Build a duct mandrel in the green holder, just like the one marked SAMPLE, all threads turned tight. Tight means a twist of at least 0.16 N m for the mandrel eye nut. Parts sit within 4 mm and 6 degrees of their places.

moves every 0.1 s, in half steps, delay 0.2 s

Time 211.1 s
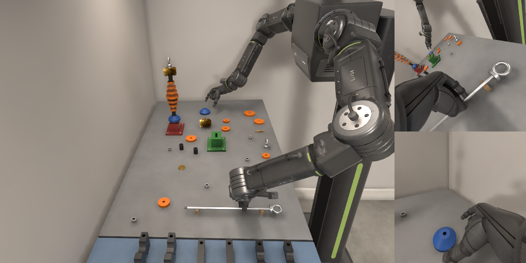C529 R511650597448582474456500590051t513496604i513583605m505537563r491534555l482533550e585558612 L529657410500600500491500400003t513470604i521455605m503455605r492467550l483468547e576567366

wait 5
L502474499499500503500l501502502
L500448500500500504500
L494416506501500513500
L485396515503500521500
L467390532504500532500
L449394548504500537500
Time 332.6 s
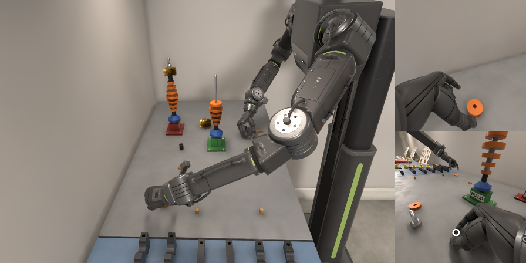C529 R552660521525582449410500456007t514522605i513549606m506536562r491534556l482533550e603585601 L464650415504582558600500493045t513500605i513422606m505463562r491467556l482467551e550580388

Rt500511497i502490496m500500498r500500497l501500498
Rt500510497i502491497m500500497
Rt500507499i501495499l501500498
Rm500500497r500500498l500500498
Rt499505499i500494498r500500498l500500498
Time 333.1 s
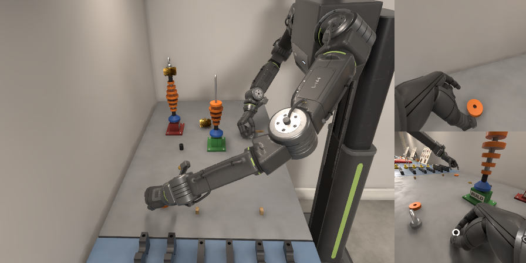C529 R552660521525582449410500456005t514524605i514547605m506536560r491534553l482533548e603585601 L464650415504582558600500493045t513500605i513422606m505463562r491467556l482467551e550580388

Rt500506498i501493497m500500498r500500498
Ri501494498r500501498l500501499
hold
Rt500506499
R503486501
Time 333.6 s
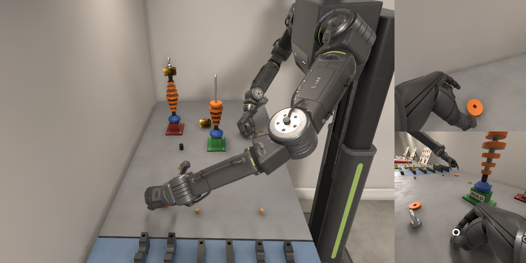C529 R552660521525582449410500456005t514524605i514547605m506537557r492534551l482533546e603585601 L464650415504582558600500493045t513500605i513422606m505463562r491467556l482467551e550580388

R501464502
R496434502
R488408502
R475390505
R456380508t501507498i501492497m500501499l500500499
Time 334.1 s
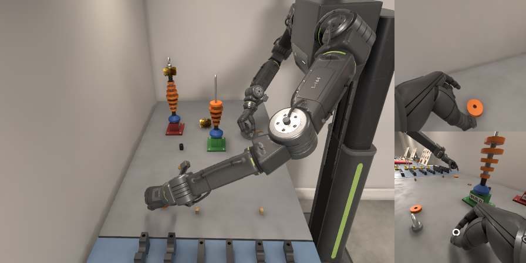C529 R552656521525582449410500456005t513524605i514548606m506537557r492535550l482534546e605583602 L464650415504582558600500493045t513500605i513422606m505463562r491467556l482467551e550580388

R441378509t501509498i501491497m500501498r500501499
R430378513t501510497i501490496m500500498r500501498l500501498
R425380514t502511497i502489496m500500498
R424382515t502512496i502488495m500500498r500501498
R423382513
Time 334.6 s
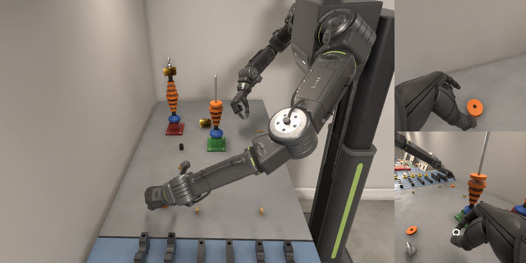C529 R542633523525582449410500456005t513524605i513547605m506537555r492535549l482534544e601575608 L464650415504582558600500493045t513500605i513422606m505463562r491467556l482467551e550580388

R422382515l500500499
R421382514t501510498i502491497
R422382515498498501500t501506499i501494498
R421382514t501505499i501495499m500500501r500499501l501500501
R422382511m500500502r500499502
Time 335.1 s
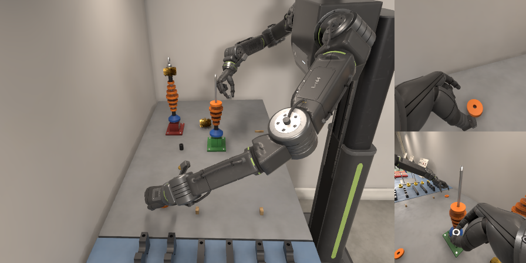C529 R526609526525582449410500456005t514524604i514547605m506537553r492536547l481535543e592570609 L464650415504582558600500493045t513500605i513422606m505463562r491467556l482467551e550580387

R429384500498500501500l501499502
R442386482
R465404462
R491430446
R506458449t501506499i501493498m500500501
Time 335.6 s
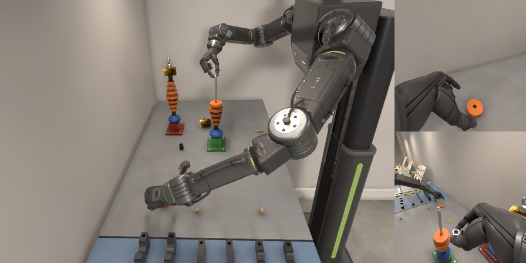C529 R511586527525582448410500456006t514524604i514548606m506537555r492535549l482534544e577570606 L464650415504582558600500493045t513500605i513422606m505463562r491467556l482467551e550580387

R511480466t501507498i501492497
Rt501509498i501491496m500500499r500500499
Rt500506499i500495498
Rm499500500r499500500
Rr500500501
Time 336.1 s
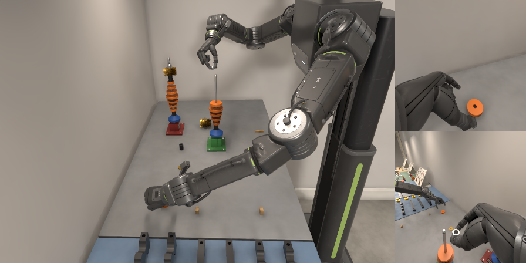C529 R510577519525582448410500456006t514524604i514547605m506537556r492535549l482534545e569570602 L464650415504582558600500493045t513500605i513422606m505463562r491467556l482467551e550580387

R502498499
R504498491 L502504508t500495500i500503500
R509498475 L505518522498500501500
R514502463 L507532533i500503500
R515504457 L506542536t500496500i500503500
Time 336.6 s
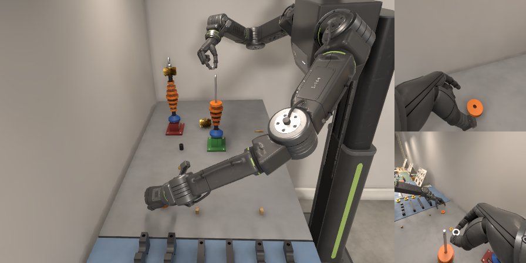C529 R510577519525582448410500456006t514524605i513548606m505537556r492535550l482534545e569571602 L464650415504582558600500493044t513500605i513422606m505463562r491467556l482467551e550580387

R514508463 L505542529i500503500
R510510476 L504540523i500503500
R506512490 L504530516t500497500r500500499l500500499
R504512498 Lt499500500i499500500
R502510499 L504506503t500498500i500502500
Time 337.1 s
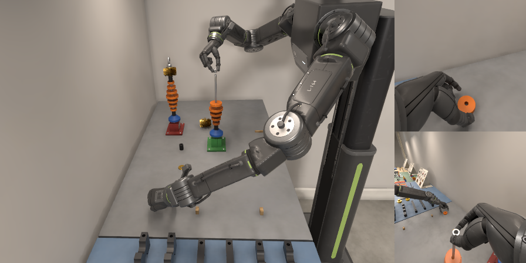C529 R512578511525582448410500456006t514524605i513548606m505537556r492535550l482534545e566573599 L464658421504582557600500493035t513493605i513428606m505463562r491467556l482467551e549584393

R502510499 Lt500493500i500507500m500500499r500499499l501500499
Lt500499500i500499500m500500501r500500501l501500500
R503504501 Lt500503500i500498500m500500501r500500501
Ll500500501
hold
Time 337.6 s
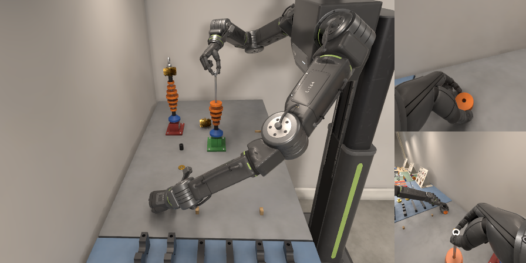C529 R512581511525582448410500456006t514524605i513548606m505537556r492535550l482534545e566574598 L465660422504582557600500493028t513488605i513432606m505463562r492466555l482467549e549586395

hold
R503524501 Lt500497500i500501500
R502552499 L503498501t500495500i500503500
R503584501 Lt500495500
R503604501 Lt500496500i500503500
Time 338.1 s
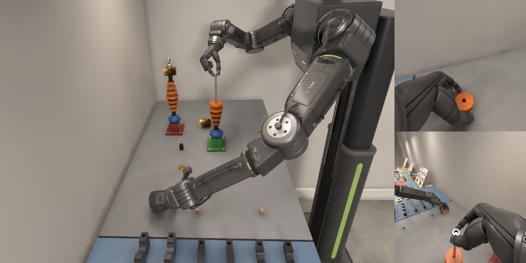C529 R512583511525582448410499456006t514524605i513548606m505537556r492535550l482534545e567574598 L464660422504582557600500493032t513491605i513429606m505463563r492466556l482467550e549586395

R504610500t501507498i501493497 Lt500496500i500504500
R504604500t501508498i502492497r500500499 Lt500496500i500505500
R504586500t501509498i502491497m501500499l500501499 Lt500496500i500505500
R503564501t501510497i502490496m501500498r500501498 Lt500496500i500506500
R503540501t501512497i501488496l500501499 Lt500498499i500504499
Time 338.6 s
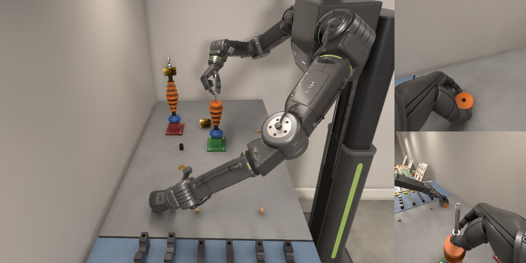C529 R512603511525582448410500456006t514524605i514547605m505537556r492535549l482534545e573581597 L465660422504582557600500493023t513485605i513435606m505463563r492466556l482467550e549586395

Rt501510497i501490496m500500498 Lt500493498i500508498m500500498r500500498l500500499
Rt501506498i501494498 Lt501488498i501512498m500500497l501500498
Rt501505499i501495498m500500501 Li501511498r500500497
Rt500505499r500499501l500499501 Lt501487498i501512498m500500497l501500498
Rm500500502 Lr500500498l501500498
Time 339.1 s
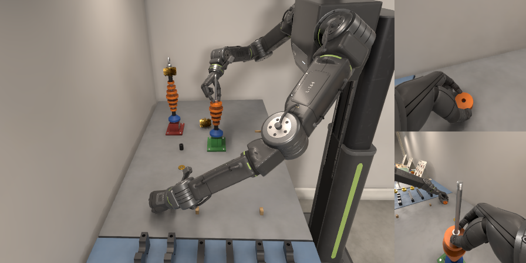C529 R512609511525582448410499456006t514524604i514547605m506538553r492536548l482535544e575583597 L465660422504582557600500493021t513484604i513437605m505463560r492466554l482467549e549586395

Rr500499502 Lm500500497r500500498l500500498
Li502512498r500500498l500500498
Rt500504499i500496499 L503494501
Rt500501500i500499500r500500499 L503472501500502500500m500500498r500500498l500500498
Rt500499500i500501500 L503446505
R501500502t500498500i500501500 L508416514500508500500e507444437
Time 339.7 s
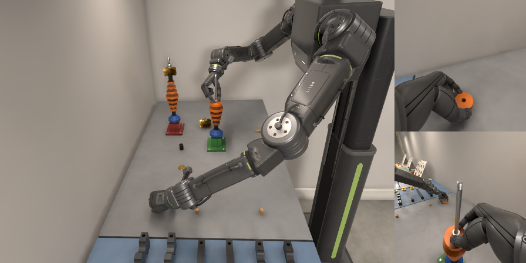C529 R512609511525582448410500456006t514524605i514548605m506538555r492535550l482534545e575583597 L465660422504582557600500493021t513484604i513437605m505463557r492467551l482467546e549586395

R499498507t500498500i500502500 L516396530500512500500m500500498r500499498l500499499
R489496529t500497500i500503500 L525388550502516499500
R479494557t499494500i499508500m500500501r500500501l500500501 L537390571501520497500
R472496591500506500500t499490500i499514500m500499503r500499504l500500502 L543394586501524497500m500499499r500499499l500499499
R471502618500514500500t499491500i499514500m500499503l500500503 L547396595502526499500
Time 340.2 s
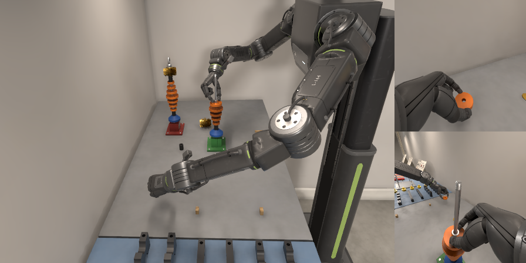C529 R512609512525582448410500456010t514521605i514550605m506538555r492535549l482534545e576583597 L466645426506582556599501488021t513484604i513437605m505463554r492466548l482467544e551575384

R478514635500526500500t499495500m500499503r500499504 L549398601502526499500
R487528642500536500500t499499500m499500504r500500503l501499503 L550400603502528499500
R490540640500544500500 L550402603500528500500r499499500l500499500e478454498
R488548636500548500500 L549402601500528500500e473458505
R479552628503552501500m500500501l500500501 L549404601500530500500e470462512
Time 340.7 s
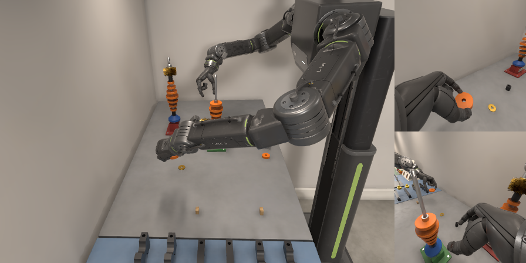C529 R506611534519581445406500466026t513512605i512565605m506536560r492534554l482534548e584575605 L474625444516582555596500472021t513484604i513437605m505462553r492465547l482466543e550563377

R471554621503552501500 L547404602502530499500e465466519
R460556611503552501500 L547404602502530499500e464468522
R453558606502552499500 L548404604500530500500e461472528
R443562600502552499500 L550402603500528500500e457472535
R435564593501554502500 L550404603500528500500e454472541
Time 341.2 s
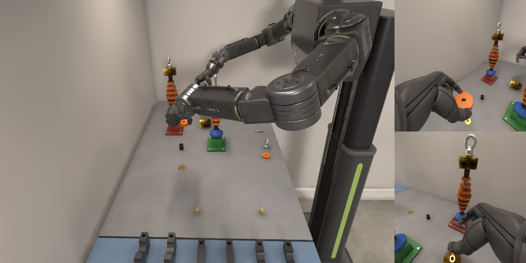C529 R500621560500582442400500500026t512512605i512566605m505536562r492534555l482533550e593569610 L484606464526582551589500454021t513484604i513437605m505462553r491464547l481465543e544555379

R424566585501554502500 L551408602500526500500e453470547
R415570578501552502500 L556412602502524499500e453470551
R408576566503548501500 L560422602502522499500e453468555
R409582550502544499500 L565434597502520499500e457474555
R421580523502534499500 L562450584500514500500
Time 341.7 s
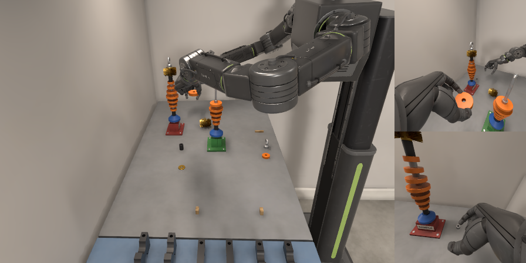C529 R486634579480581445406500535026t512512605i512566605m505536562r492534555l482533550e588578604 L493587485535582545579500438021t513484604i513437605m505462553r491464547l481465543e536549387

R441572500502524499500 L558466569500510500500
R464548488 L542480543
hold
R492508490
hold
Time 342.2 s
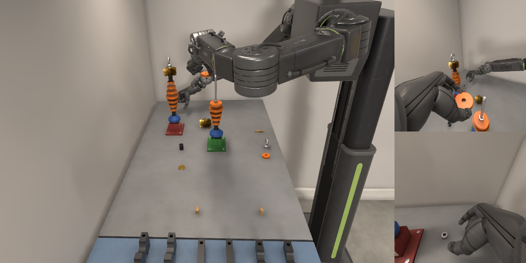C529 R471649585469581451416501555026t512512605i512566605m505536562r492534555l482533550e576589592 L504578501540582541572499431021t513484604i513437605m505462553r491464547l481465543e529544396

hold
hold
R502498499
hold
hold
hold
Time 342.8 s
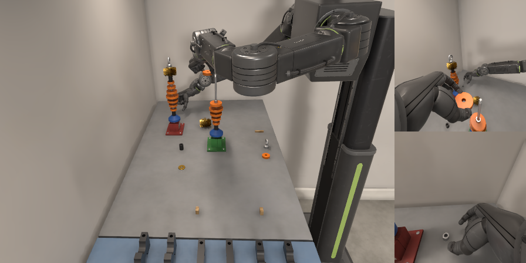C529 R470650584468582452417500555026t512512605i512566605m505536562r492534555l482533550e575590590 L506577502540582541572500431021t513484604i513437605m505462553r491464547l481465543e528544396

hold
R493512488t500505500i500495500 L518498513
R485526476 L534500529
R479538470501502502500t500505500i500495500 L544502540
R480542472t500502500i500498500 L544506540
R485542476t501506499i501493499m500500499l500500499 L533510527
R490534482t500501500i500498500m500500501l500499500 L519510514
R497522490t500506499i500495499m500500499l500500499 L509510504
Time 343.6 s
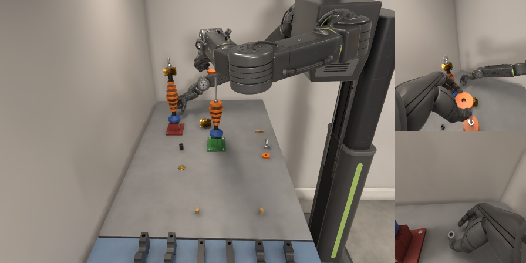C529 R467655581468582452417500556019t513517605i513561605m505536562r492534555l482533550e570592585 L511578508540582541572500431021t513484604i513437605m505462553r491464547l481465543e527544400

R500510496502500499500t500499500i500502500m500500501l500500501 L504510500
Rt500499500 L504510498
Ri500502501 L504510498
hold
hold
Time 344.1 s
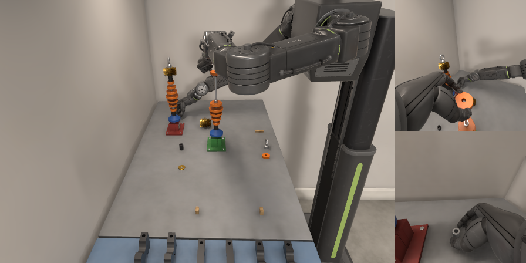C529 R465660579468582453417500556014t513521604i513558605m505536562r492534555l482533550e567593581 L513580510540582541572500431021t513484604i513437605m505462553r491464547l481465543e526545401

Rt499498501i499500500
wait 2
Rt498498500
R503500496t499503500i500497500 L502502499
Rt499506500i500494500 L502522499
R503500494500498500500 L502546499e501518502
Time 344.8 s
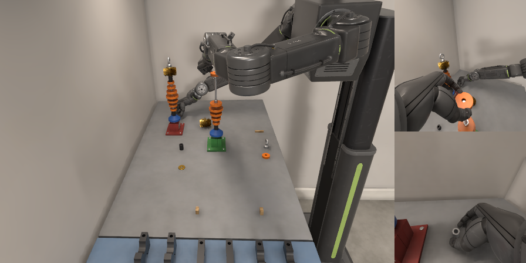C529 R465660579468582453417500556015t513520605i513559606m505536562r492534555l482533550e567593581 L513581510540582541572500431021t513484604i513437605m505462553r491464547l481465543e526546401

Rt499506500i500494500 L502574499
Rt499506500i501494500 L502592499
Rt499506500i501494500 L502598499
Rt499504499i500496499 L502592499t503488498
Rt500508497i501492497m500500499l500500499 L502576499
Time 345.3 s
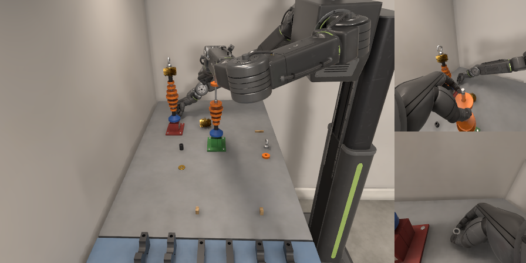C529 R465660579468582452417500555006t514526606i513552606m505536562r492534555l482533550e567593581 L513593510540582541572500431021t513484604i513437605m505462553r491464547l481465543e527551401

Rt500513495i502488495m500500497r500500498l501500498 L502558499
Rt500515495i502487495 L502536499t501487498
Rt500514496i502489496m500500497r500500497l501500498
Rt500513496m500500497l501500498
Rr500500498 Lt500488498
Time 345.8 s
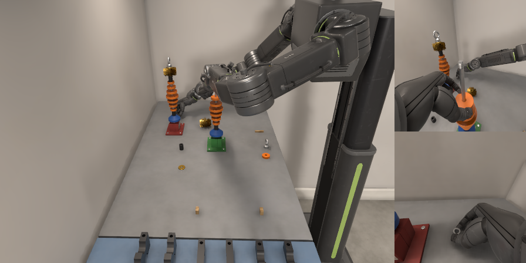C529 R465660579468582452417500555003t514527605i513550605m505536560r492534554l482533549e567593581 L513606510540582541572500431021t514484604i513437605m505462553r491464547l481465543e528559403

Ri502488496m500500497r500500498l500500498
hold
Rm500500497r499500498l500500498
hold
R502494499m500500498r500501498l500501498 Lt500491498i501509498
R502474499 Lt500497500i500503500
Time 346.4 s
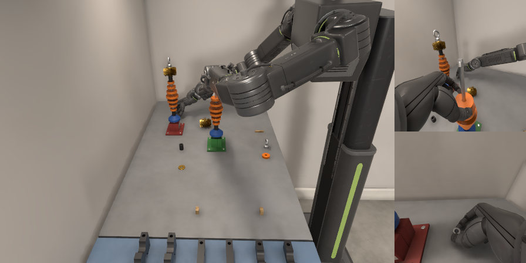C529 R466660579468582452417500555003t514527605i514550606m505537555r492534550l483533545e567593581 L513606510540582541572500431021t514484605i513437605m505462553r491464547l481465543e528559403

R505444497500496500500t500511497i501490497m500501499e517484532 Lt500501500i500499500
R517412493498486501500t501507498i500493498r499501499l500501499 L503498496t500501500i500499500
R533388489500476500500t502506498i500493498m500500501r499501500l500501500 L498498492t500502500i500498500
R555380479498466501500t502507498i501492497m500500501 L483496477t500502500i500498500
R572378470500460500500t502509498i502491497 L471496459t500506500i500495500m500500501r500500501l500501501
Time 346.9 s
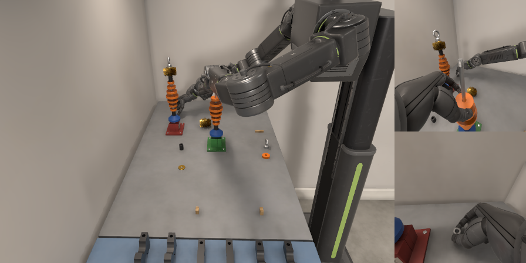C529 R466654579469582452416500554004t512528605i513551606m505537553r492535548l482534543e570592586 L513606510540582541572500431024t514486605i513436606m505462553r491464547l481465543e528559403

R584380458500454500500t502510497i502490497m500500499 L469504435t500509500i500492500m500501505r500501504l500500502
R588382447499448498500t502512496i502489496r500501499 L482516417500498500500t499507500m500502506r500501503l500501503e530490442
R585386440497446499500t502513496i502487496l500500499 L517536415500496500500m500501506r500501505l501502505e540498435
R580386433497444499500m500501499 L556554424500494500500m500500505r500501504e550516434
R572388428497444499500 L584566436500492500500r500501504l500500502
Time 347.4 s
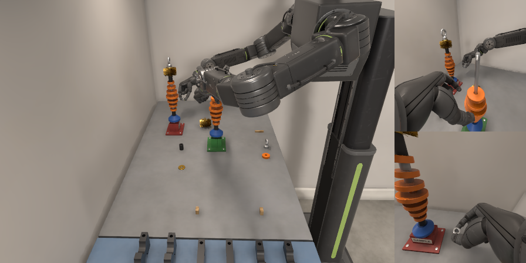C529 R479630573482582446405499530003t513528604i514551606m505537553r491536548l482535544e582580602 L508607501540582541572500431035t514494605i513428606m505464557r491465550l481465545e531557396

R565390423497444499500t502512496i501487495 L599572443500490500500r500500502l500500501
R557392416497444499500 L604574448500490500500l500500501
R549392410497446499500 L607574450500490500500
R540392403497446499500 L606574451500490500500
R534392395497446499500 L606574451500490500500l501500501
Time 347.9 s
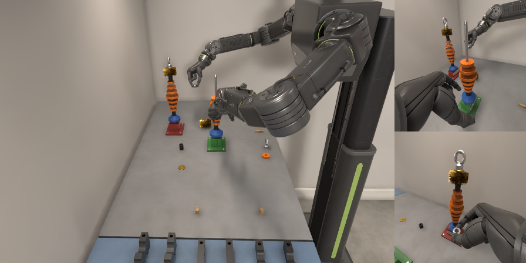C529 R493609559503582443400500494004t514528604i513550606m505538552r491536547l482535543e586568609 L523620488537582543576500435037t513495605i513427606m505464562r491466555l482467549e543564384

R530396388498448501500 L606574451500490500500
R527402383500450500500 L605576454502490499500
R530412381500454500500 L598578462500490500500
R535426381500460500500 L591580475500492500500
R540444394498468501500 L573574492
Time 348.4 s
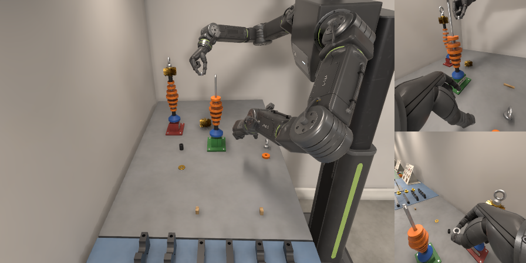C529 R501588539523582447408500460004t514528604i513550605m505538552r491536547l482535543e576568606 L543635479534582546581500441037t513495605i513427606m505464562r491466555l482467550e562575375

R542464413498478501500 L556564506500496500500
R531480444 L533542510
R519490472 L517524507
hold
Rt501508497i502491497
